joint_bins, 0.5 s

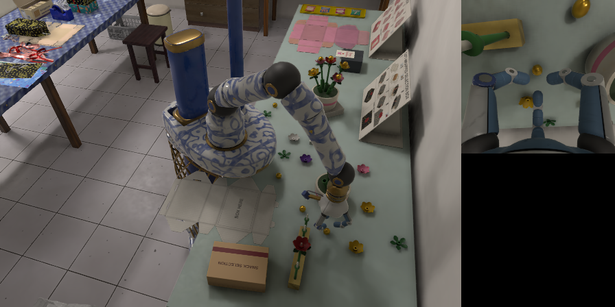R joints 0 46 13 103 -18 33 -66, 516 84 57, 0 0 -100, 0 100 0, 31, tips 0 -23 133, 20 12 133, -21 11 133. Torso joints 594. Base. Camera 892 -553 1085, -59 40 -70, 60 80 -5

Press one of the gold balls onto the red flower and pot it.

125 144 123 122 124 117 131 55 128 128 128 128 128 128 128 128 128 128 128 128 128
